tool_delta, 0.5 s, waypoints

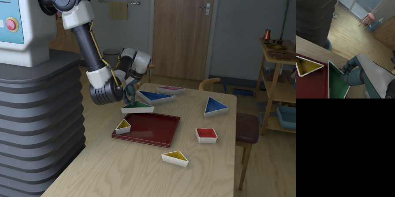R -63 576 1234, 24 96 -13, -84 27 46, 0, tips 16 39 125, 23 54 125, 6 51 125, -10 43 56, -22 42 51. Base. Camera 1413, 1 41 91, 100 -3 0

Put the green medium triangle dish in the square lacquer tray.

R489515503500491469500t499524490i498491497m499490494r500500500l500500500 B500500500
